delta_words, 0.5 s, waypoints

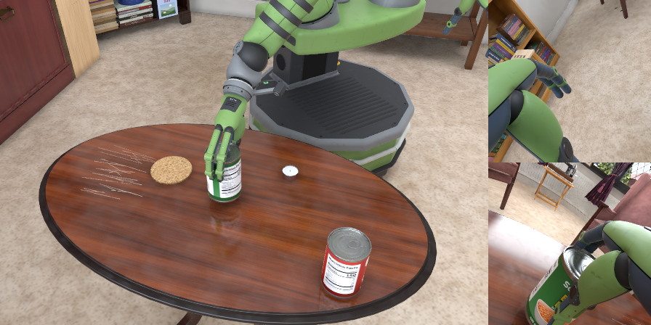R -40 639 747, -13 94 -32, -36 -35 -87, 79, tips 15 -5 146, 24 88 143, 6 89 144. L 553 496 1062, 0 100 0, -49 0 87, 118, tips 15 27 141, 23 -110 144, 6 -110 144. Camera 1197, 0 64 77, 100 0 0

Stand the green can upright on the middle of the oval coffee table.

R down 22 tipaway 0 close 16t502531504i497472495m500485498 L right 0 tipaway 0
